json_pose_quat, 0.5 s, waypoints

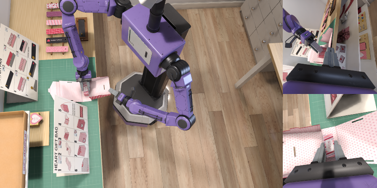R 453 -112 45, 25 43 -87, 86 -50 0, 29. L 331 3 54, 22 -94 -26, -33 19 -93, 0. Base. Camera 674 524 1638, -29 -23 -93, -78 62 9
{"right": {"position": [0.453, -0.112, 0.045], "rotation": [0.128, -0.838, -0.481, -0.225], "gripper": 0.029}, "left": {"position": [0.331, 0.003, 0.054], "rotation": [0.016, 0.199, -0.770, 0.606], "gripper": 0.000}, "base": [0.000, 0.000, 0.000]}

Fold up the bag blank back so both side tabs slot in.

{"right": {"position": [0.454, -0.113, 0.045], "rotation": [0.130, -0.834, -0.487, -0.223], "gripper": 0.054}, "left": {"rotation": [0.017, 0.200, -0.771, 0.605]}}
